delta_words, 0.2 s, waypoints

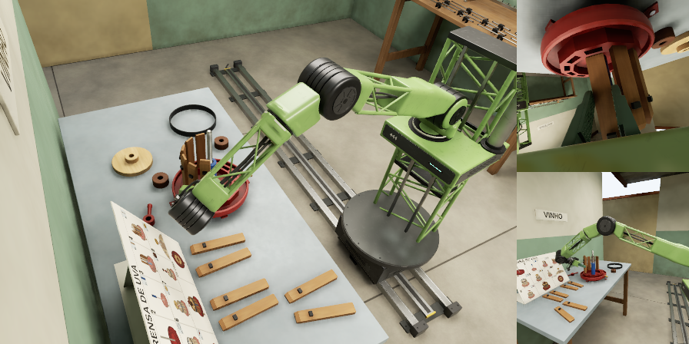R -104 890 832, 5 52 86, -100 0 6, 29. Base. Camera 1819, 5 70 71, 100 -7 0

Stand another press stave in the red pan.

R down 5 away 2 close 14 B500500500
